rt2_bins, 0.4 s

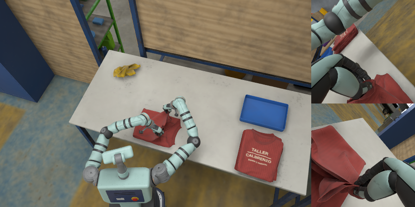R 596 -284 1000, 0 -1 -100, 36 93 0, 0, tips 12 32 104, 18 44 106, 4 43 106. L 413 -213 1005, 0 0 -100, 27 96 0, 0, tips 14 -35 102, 18 -47 105, 4 -48 104. Base. Camera -427 -366 2877, 51 8 -86, 0 -100 -9

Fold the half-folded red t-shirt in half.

0 118 101 80 128 128 128 255 128 128 128 128 128 128 128 128 128 118 102 79 128 128 128 255 128 128 128 128 128 128 128 128 128 128 128 128
